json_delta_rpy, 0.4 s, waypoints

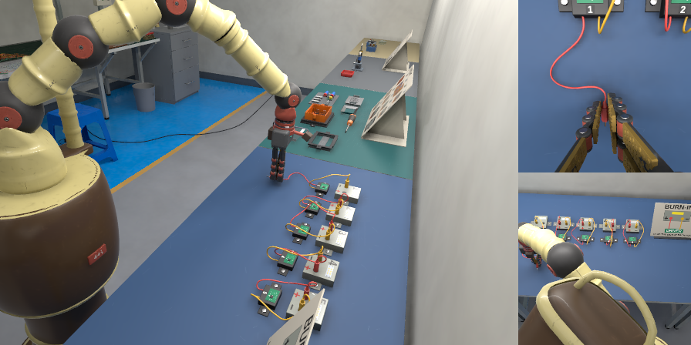R 527 508 31, -4 0 -100, 5 -100 0, 11. Base. Camera 845 -489 639, -31 81 -50, 92 39 5

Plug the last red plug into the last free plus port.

{"arm": {"position": {"x": 63.7, "y": 0.1, "z": 60.5}, "rotation": {"roll": 1.0, "pitch": -28.0, "yaw": -0.4}, "grip": 0.00}}
